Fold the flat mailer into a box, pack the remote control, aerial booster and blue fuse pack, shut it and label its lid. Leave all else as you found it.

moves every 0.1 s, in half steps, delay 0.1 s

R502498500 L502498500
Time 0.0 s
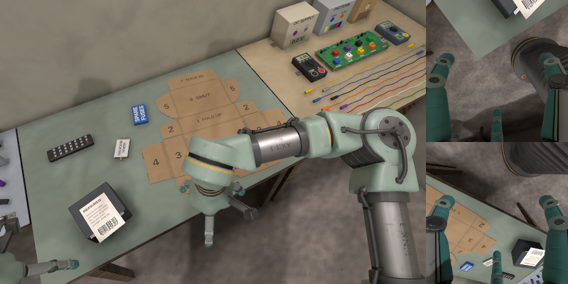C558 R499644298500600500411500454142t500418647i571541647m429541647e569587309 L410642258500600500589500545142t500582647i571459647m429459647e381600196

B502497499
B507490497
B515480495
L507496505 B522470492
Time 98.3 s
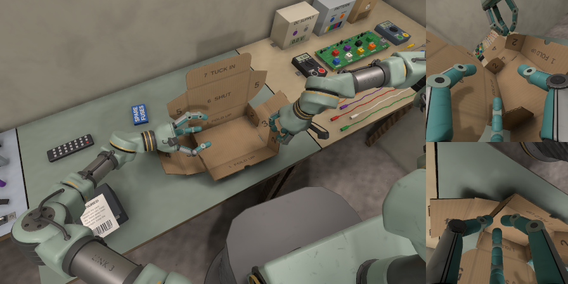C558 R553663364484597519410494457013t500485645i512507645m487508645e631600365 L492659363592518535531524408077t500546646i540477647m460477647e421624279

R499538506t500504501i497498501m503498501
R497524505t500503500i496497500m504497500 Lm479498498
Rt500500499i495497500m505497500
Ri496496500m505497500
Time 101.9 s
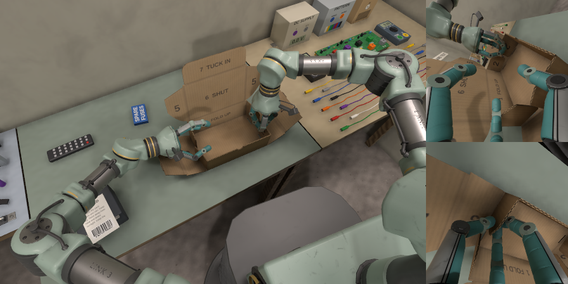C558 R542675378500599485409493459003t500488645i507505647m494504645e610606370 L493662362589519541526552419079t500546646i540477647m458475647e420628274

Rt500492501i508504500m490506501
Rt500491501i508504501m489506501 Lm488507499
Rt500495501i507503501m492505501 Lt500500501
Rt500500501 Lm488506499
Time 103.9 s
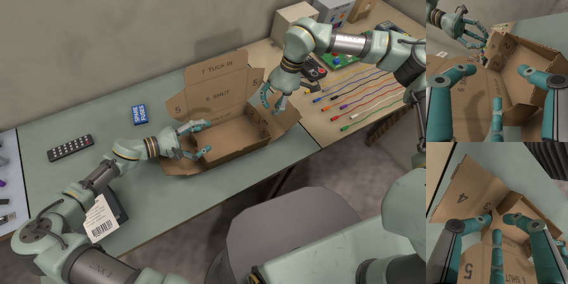C558 R552655385485598486423480440023t500481646i517510646m483510646e628598366 L493662362589519541527550418077t500546647i540477647m459478647e420628274

R565484545508460535500 Lm489502499
R565484545508458535500
R563486543508458535500
R558494538507458533500
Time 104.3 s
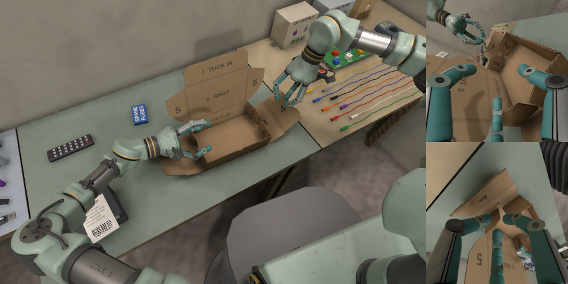C558 R562653393470594485443469424023t500481646i517510646m483510646e640601363 L493662362589519541527550418077t500547647i540477647m459477647e420628274

R548504532509460533500 Lm489502499
R540514524511460532500
R533520517514460534500 Lt500501499
R529526512514458534500 Lm489501499
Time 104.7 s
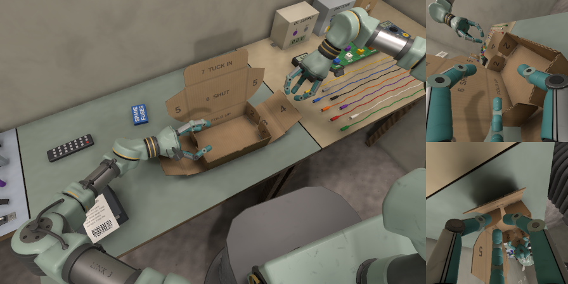C558 R568653397458589482463465414023t500481646i517510646m483510646e645605361 L493662362589519541527550418077t500547647i540477647m460477647e420628274

R527528510516458533500
R525526511515460531500
R523526509513464530500
R520520508510470525500
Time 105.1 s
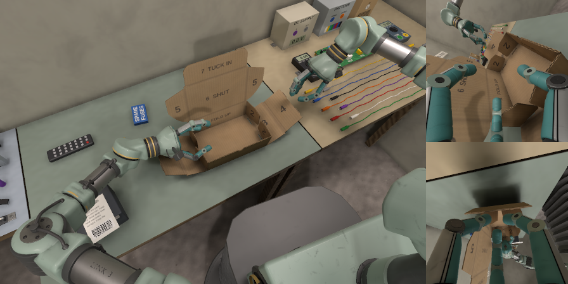C558 R573658399446581477493469405023t500481646i517510646m483510646e650612359 L493662362589519541527550418077t500546646i540477647m460476647e420628274

R513516505508478519500 Lm490502500
R509508502505486511500 Lt500501501
Lm490503500
hold
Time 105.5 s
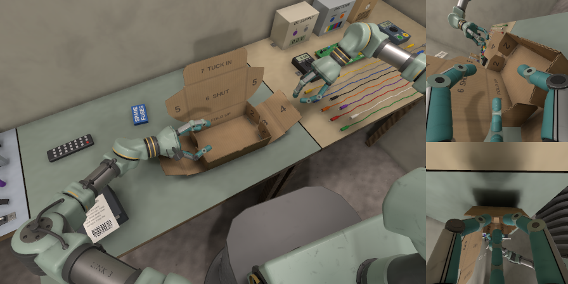C558 R575661400441576473507472404023t500481646i517510646m483510646e650614358 L493662362589519541527550418077t500546646i540477647m459476647e420628274

L498512498
Lt500501500
hold
Rt500502501i500500501m500500501 Lm490504499
Rt500511501i499500503m501499503
Rt500532496i497501505m502498507 Lm491504499
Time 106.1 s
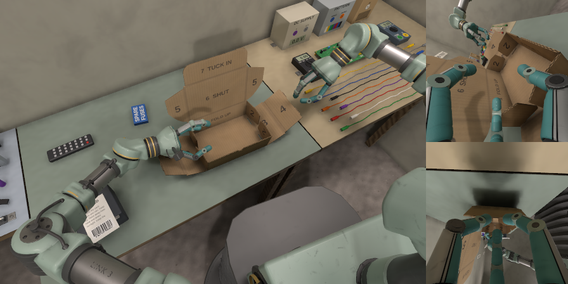C558 R575661400441576473508472404022t500483647i517510648m483510648e650614358 L493662362589519541527550418077t500546647i540477647m460476647e420628274

Rt500545487i496502507m502498507
Rt500541483m502498505
Rt500522488i496500502 Lm490504500
Ri495498500
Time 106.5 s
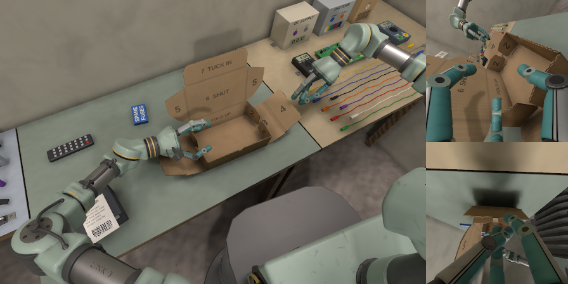C558 R575661400441576473508472404029t500530633i514513655m484509655e650614358 L493662362589519541527550418077t500546647i540477647m460476647e420628274

Rt500502498i498499500m504498499
Rt500496502i497497494m506497493 Lm490505500
Rt500480512i498496478m505498477
Rt500475514i503498462m498502461 Lt500501499
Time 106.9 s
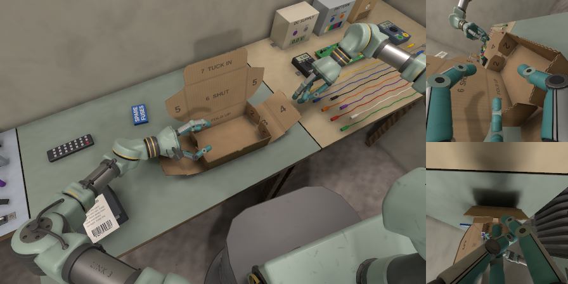C558 R575661400441576473508472404014t500526636i507508648m492504647e650614358 L493662362589519541527550418077t500546647i540477647m460477647e420628274

Rt500476511i508501464m494504461 Lm491505499
Rt500483508m494506476
Ri502503485m501502486 Lt500502500
Rt500494502i503502495m497502497
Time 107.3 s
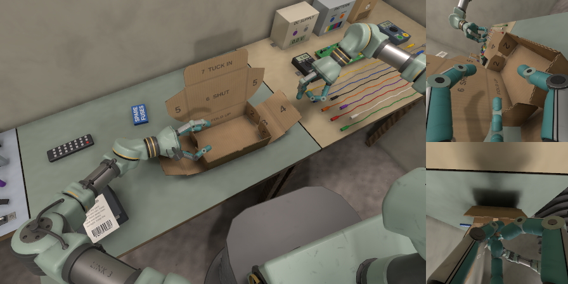C558 R575661400441576473508472404009t500505646i515508612m486508611e650614358 L493662362589519541527550418076t500546646i540477647m460478647e420628274

Ri502501497m498501497
R498504500502498502500i501501498 Lm490503499
R498514502503496503500m499501499 Lt500502501
R497526505501494506500
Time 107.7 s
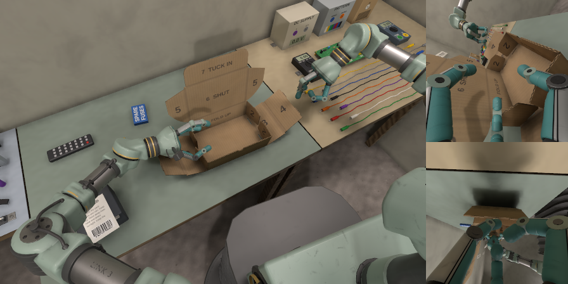C558 R575661401441576473509473404009t500500647i517509608m484509608e650615358 L493662362589519541527550418076t500546646i540477647m460478646e420628274

R497534505501494506500 Lt500502501
R492538502501494506500
R487536497501496506500
R479530490501496504500 Lm489502500
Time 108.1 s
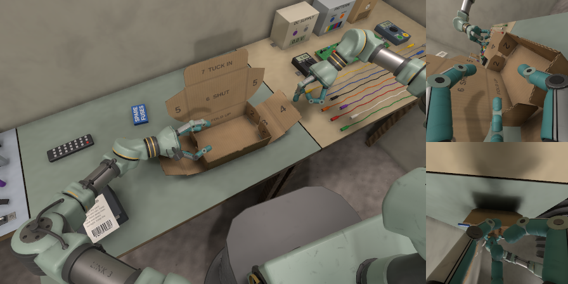C558 R574666401439574472513474404009t500500647i517510608m484510608e649617359 L493662362589519541527550418077t500547647i540477647m460478646e420627274

R475522487
R472516486
R475512487
R479506488500500502500
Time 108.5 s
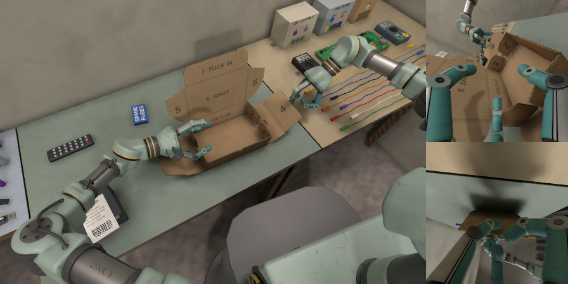C558 R571670400439574471514474405009t500500647i517510608m484510608e648620359 L493662362589519541527550418077t500547647i540477647m460477647e420627274

R481500490501498504500
R483492489501496506500 Lt500501500
R484486491502496508500 Lt500501499
R482478492503494512500 Lm490502500
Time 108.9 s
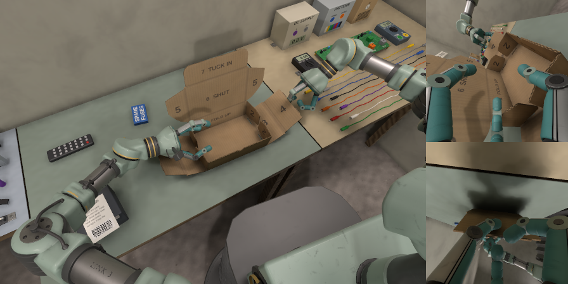C558 R568670398438572470516475405009t500500647i517510608m484510608e647621359 L493662362589519541527550418077t500547647i540477647m459477647e420628274

R479470488503492516500
R472462486505488521500
R465454481508482529500
R461452480511480532500 Lm491503499
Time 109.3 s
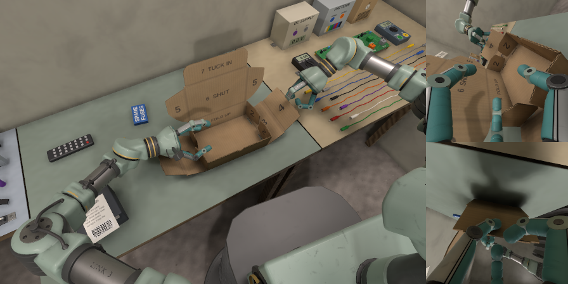C558 R564666397433568469522478405009t500500647i517510608m484510608e647622359 L493662362589519541527550418077t500546646i540477647m459476647e420628274

R461458480514478534500
R459470480513480532500
R454484477514482528500 Lt500501501
R447498475515484523500
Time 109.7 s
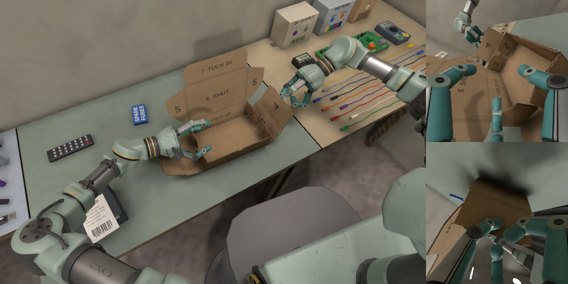C558 R557659393425556465537491408009t500500647i517510608m484510608e646624360 L493662362589519541527550418077t500547646i540477647m460477647e420627274

R442510470516486517500
R438520469514488509500 Lm491503500
R435526467513492501500
R433526466509496496500t500499500
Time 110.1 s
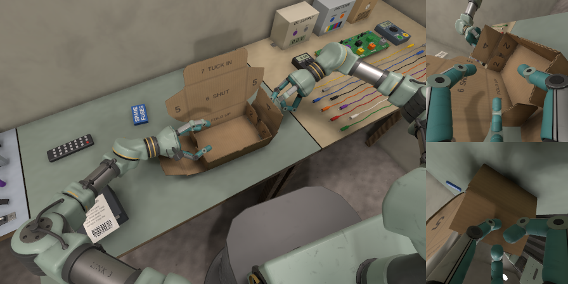C558 R549661389424554464543501410010t500500647i517510608m484510608e644627360 L493662362589519541527550418077t500547647i540477647m460476647e420628274

R433520468507498494500e466502514
R440512470505500493500
R452506476 Lm491504500
R460504478503500495500t500497502
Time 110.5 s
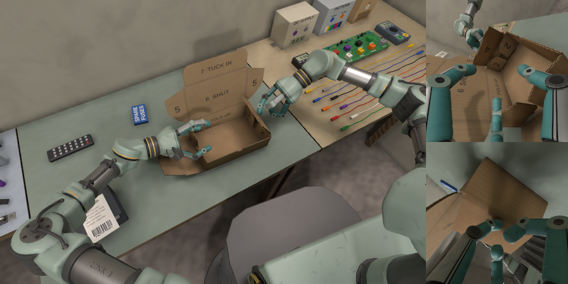C558 R539665385426558465545503411012t500504644i517510608m484510608e639628362 L493662362589519541527550418078t500546647i540477647m459476647e420628274

R465504481503500495500 Lm492505499
R469506482503500493500t500494504
R475508487506500489500t500492505 Lm494506499
R481512488507500484500t500491506 Lt500501499m495507499
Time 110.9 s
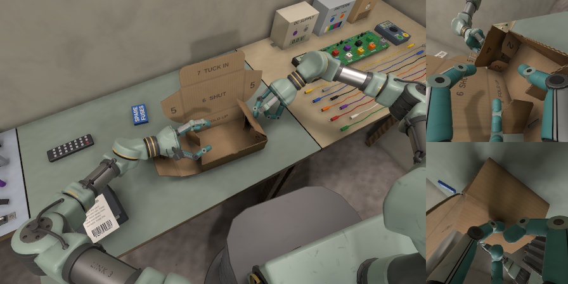C558 R535665383428560466545503411014t500507642i517510608m484510608e636627363 L493662362589519541527551418079t500547647i540477647m457475647e420627274

R486516493510500479500t500489506
R488520490510500473500 Lm496507500
R488524490515500466500t500487507 Lm496507500
R488528490518500459500t500485509
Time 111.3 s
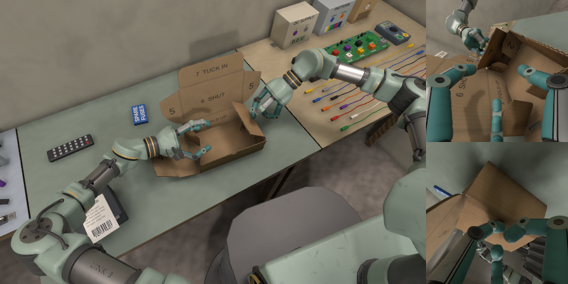C558 R534665382434569469545503411014t500507641i517510608m484510608e634624365 L493662362589519541527551418078t500546646i540477647m458476646e420627274

R490528494521500454500t500484509 Lm497507500
R493526497522500452500t500484509 Lt500502501
R498528498524500450500t500483510
R500534498524502450500t500482510
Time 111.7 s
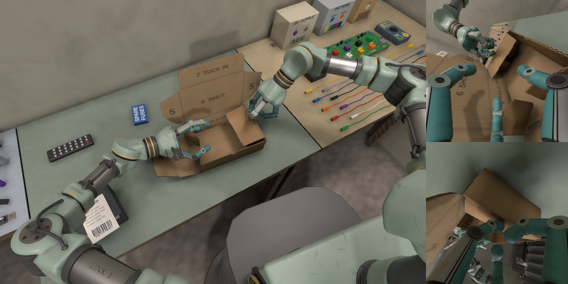C558 R532667382455586479546502411013t500506642i517510608m484510608e624612368 L493662362589519541527551418077t500546647i540477647m459477647e420628274

R502538498524502450500t500480511 Lt500503500
R503542497522502450500t500479512 Lm496506500
R506548499522500450500t500477512 Lm496505500
R508554498520502452500t500476513
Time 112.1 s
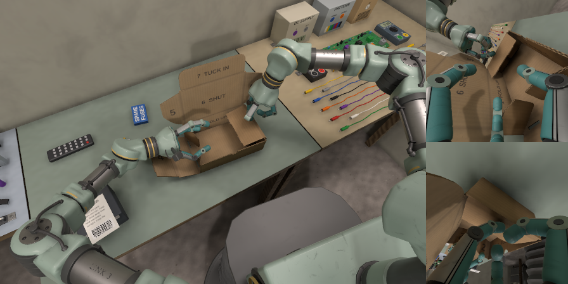C558 R532667382474596489546502411014t500508641i517510608m484510608e616605369 L492662361589519541527550418076t500545647i540477647m460479647e420628275

R510562500516502462500t500474514 Lt500504500m496503500
R514566499510502473500t500472515
Rt500470516 Lm496502500
Rt500469517 Lt500504500
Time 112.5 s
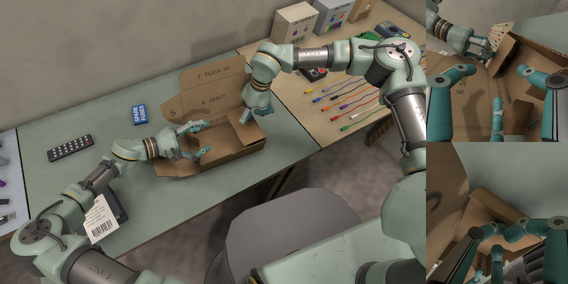C558 R531668383493600498546502411017t500511637i517510608m484510608e603598369 L492662361589519541527550418076t500546647i540477647m460479647e420628275

R503500503500500500500t500466519 L503500503500500500500
Rt500476508 Lt500503500m494501500
R492448508t500484504 Lm493501500
Rt500496501 Lm493500500
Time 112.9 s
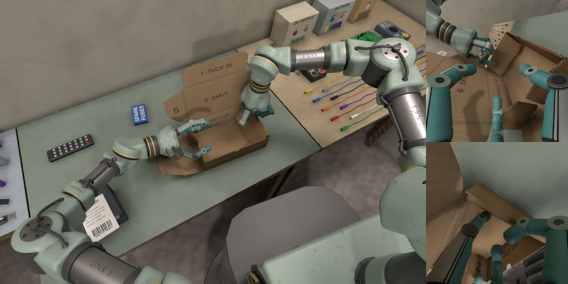C558 R531669383493600498546501411026t500475656i517510608m484510608e603597369 L493662362589519541527550418078t500549647i540477647m460478647e420627274

Rt500503499 Lt500499501
Rt500504499 Lt500498500i497502499m502502499
Rt500511497 Lt500493500i492505499m508504499
Rt500513497 Lt500489498i487508497m513507497
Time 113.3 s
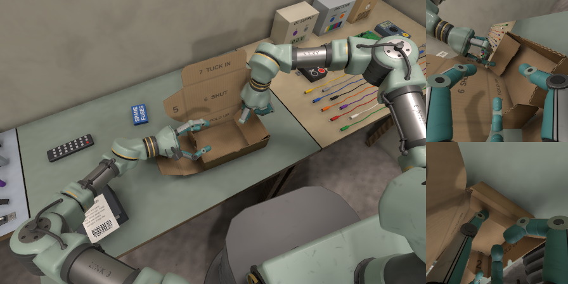C558 R531669383493600498546502411025t500477656i517510608m484510608e604597369 L493662362589519541527551418073t500547647i538478646m462478646e420627274

Rt500509497 Lt500489498i489506498
Rt500508497 Lt500495499i496502499m504502499
Rt500508497 Lt500501500i503498501m497498501
Rt500511496 Lt500505501i508495502m492496502
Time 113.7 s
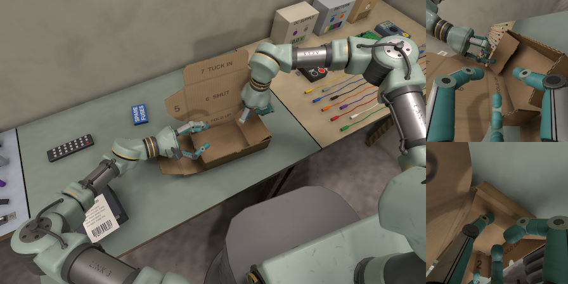C558 R531669383493600498546502411017t500489652i517510608m484510608e604597369 L493663362589519541527550418055t500538645i529483645m471483645e420628274

Rt500511495 Lt500509501i511494502m489494502
Rt500510495 Lt500509501m489494501
Rt500507496 Lt500507501m490495501
Rt500505497 Lt500505501m492497501
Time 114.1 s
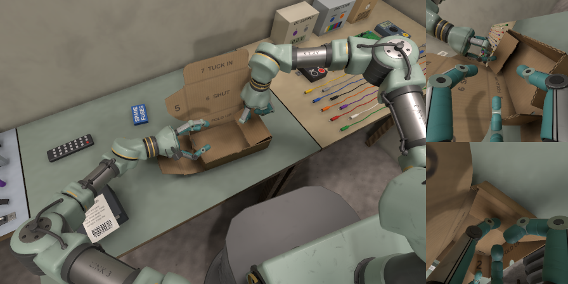C558 R531669383493600498546502411010t500501647i517510608m484510608e604597369 L493662362589519541527550418075t500546647i539478647m461476647e420627274

Rt500503498 Li501499500
Lt500503500m495499500
Lm496500500
Rt500499500 Lt500501500m496501499
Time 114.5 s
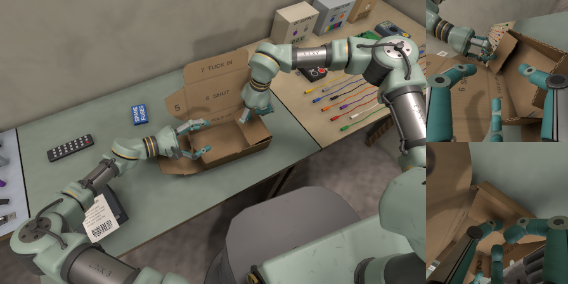C558 R531669383493600498546502411011t500503645i517510608m484510608e604597369 L493662362589519541527550418079t500548647i540477647m459475647e420627274

Rt500499501 L505506497498500498500
Rt500498501 L505512497m497502499
R503502495t500498502 L507514496
R507508492498502502500t500497502 L510514498498498498500
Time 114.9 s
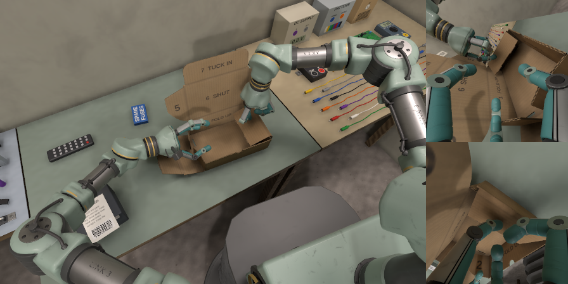C558 R532669383493600498546502411011t500503645i517510608m484510608e604597369 L493662362589519541527550418078t500547647i540477647m460474646e420627274

R508512490498504502500t500497502 L510514500t500501499m496504500
R510514490 L510512500
R510516488498506500500t500498501 L508512498498500498500m495505500
R510516488t500498501 Lm494505500
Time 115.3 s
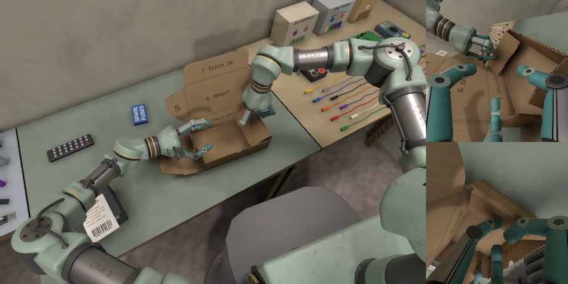C558 R532670382492600498545502411009t500500647i517510608m484510608e605598369 L494662362589519541528550418076t500545646i540477647m461474646e420627275

R510516488498506500500 Lm494506500
R512516489498504500500 Lt500504500m493506500
R510512492498504500500 Lm493506500
Lm492506500
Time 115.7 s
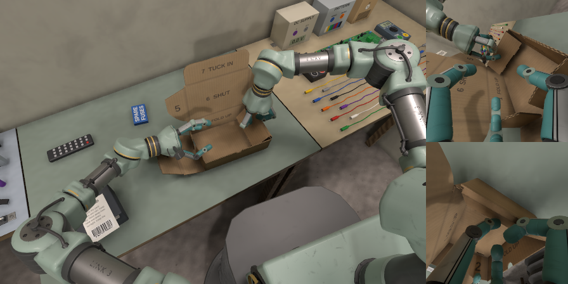C558 R533672380492600497542501409010t500499647i517510608m484510608e606600369 L494662362589519541527550418075t500545646i540477647m462476647e420627275

Lt500504501
Rt500501500 Lt500504501
Lm491505500
Lm491504500
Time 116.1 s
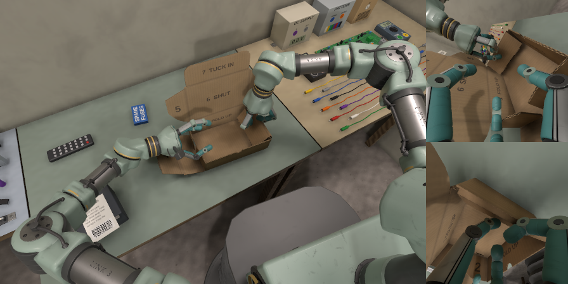C558 R533673380492600497541501409010t500499647i517510608m484510608e607600369 L494662362589520541527550418076t500547647i540477647m461477647e420627275

R504504499t500501499 L503506497
R504506499500500498500t500502499 L503492497t500503500
R504508499501500496500 L499478496500502500500m491504499
L495468495508506507500
R506504499 L488464492514510515500t500498500m495502499
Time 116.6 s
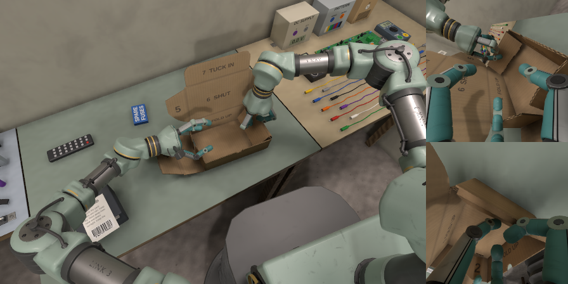C558 R533673380493600497541500409010t500501646i517510608m484510608e606600369 L494661362589520541527550417080t500549647i540477647m455480647e420626275

L484470491521512522500m503497500
L479478490525514527500t500497500m506496501
Rt500499500 L477484489528516533500m506496501
L473488488531518536500m504498500
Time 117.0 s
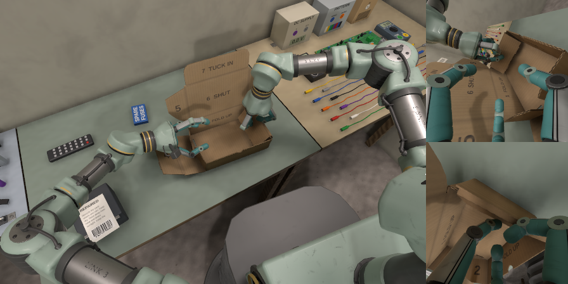C558 R533674380493600497541500409010t500501646i517510608m484510608e606600369 L491657361589525538517559421079t500547647i540477647m455478646e419622274

Ri500500501 L473488488531520538500
Rt500499501 L473488488533520538500
Rt500499501i499500501 L473486488533520538500
L472488486533520536500
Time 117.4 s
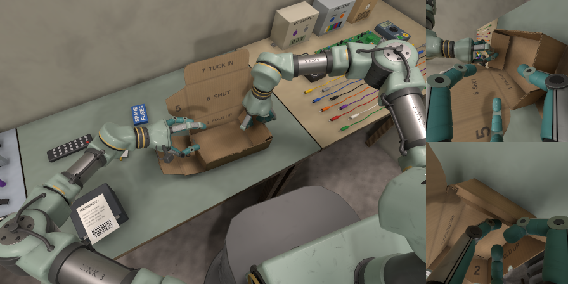C558 R533674380494600497541500409010t500501646i517510608m484510608e606600369 L486656359586537534494574433077t500546647i540477647m459477646e418616272

Rt500498501 L472488486531520536500
L475490487531522536500
L477490489531524536500
L482492492530526534500
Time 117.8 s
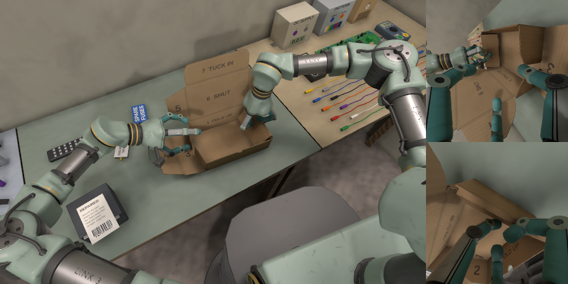C558 R534674380494600497542500409009t500501646i516509608m484510608e606600369 L482655357582547532475581446077t500546647i540477647m460477646e417612271

L486496493528530533500
L491500496525534531500
Rt500498501 L493502497523536532500
L495502497523538530500
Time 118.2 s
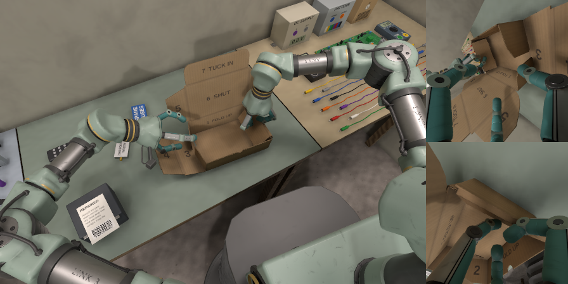C558 R534674380494600497542500409009t500501646i516509608m484510608e606600369 L479655356577557527451581467077t500546647i540477647m460477646e418608273

L495502497523538530500
L497502497523538530500
L495502497523538530500
L497502497521538530500
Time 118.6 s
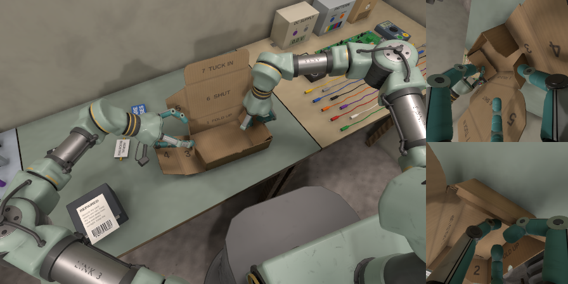C558 R534674380494600497542500409009t500500646i516509608m484510608e606600369 L477656355572566519434575489077t500546647i540477647m459477646e419605276

L497502497521538530500
Rt500497502 L497502497523538530500
L497504497523538530500
L497502497523538530500
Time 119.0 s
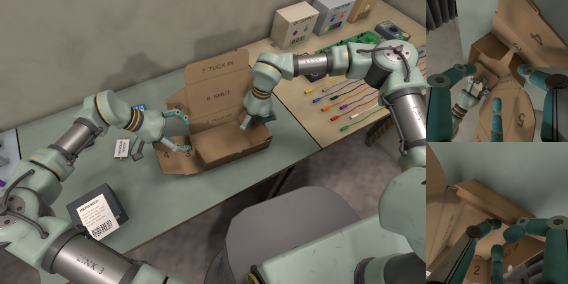C558 R534674380494600497542500409009t500500646i516509608m484510608e606600369 L476657355564575514423563512077t500546647i540477647m459477646e421602279

L497504497523536530500
L497502497523538530500
L497502497523538530500
L497504495521538530500
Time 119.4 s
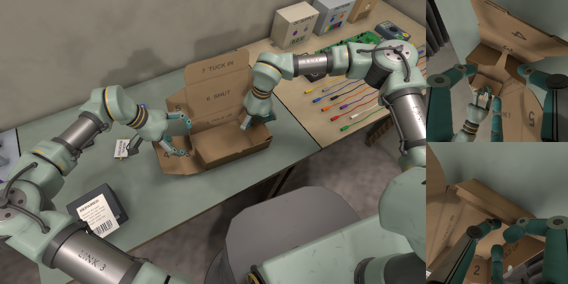C558 R534674380494600497542500409009t500500647i516509608m484510608e606600369 L475658354554583512419548535077t500546647i540477647m459477646e422599281

L497504495521538530500
L497504497521536528500e510474510
L497502497520534526500
L497502497520530524500
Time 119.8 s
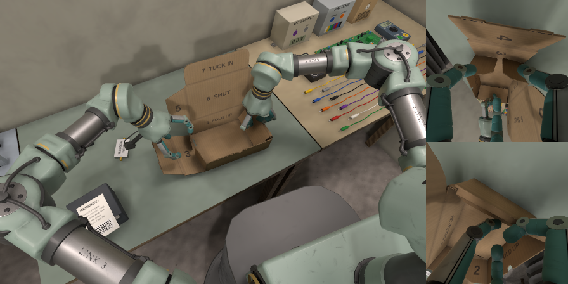C558 R534674380494600497542500409009t500500647i516509608m484510608e606600369 L474659354543589512423530556077t500546647i540477647m459477646e424595282

L499500496515524519500
Rt500496501 L499500496511518514500
L502498498
Ri500501500
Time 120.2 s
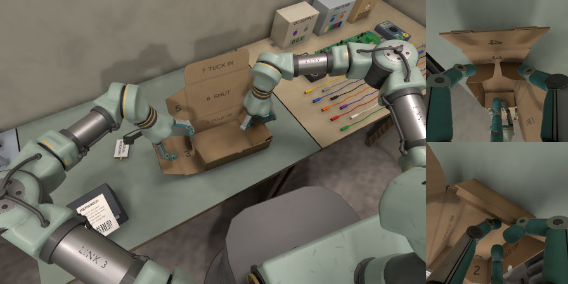C558 R534674380494600497542500409009t500500647i516509608m484510608e606600369 L473660353536592514429517568077t500546647i540477647m459477646e424593282

hold
Rt500498502
hold
hold
Rt500498501
hold
L502498498
Rt500499501
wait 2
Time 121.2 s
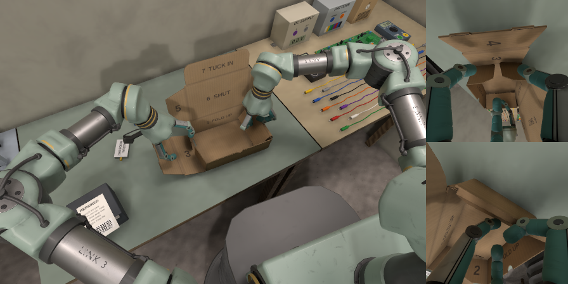C558 R534674380494600497542500409009t500499647i516510608m484510608e606600369 L473660353535593514429516569077t500546647i540477647m459477646e424593281

Ri500500501
Lt500491502i497501502m503502503
Lt500468504i489504506m510506506
Lt500447498i479508508m519511508
Rt500499500 Lt500435484i477509507m520512506
Lt500451481m518511503
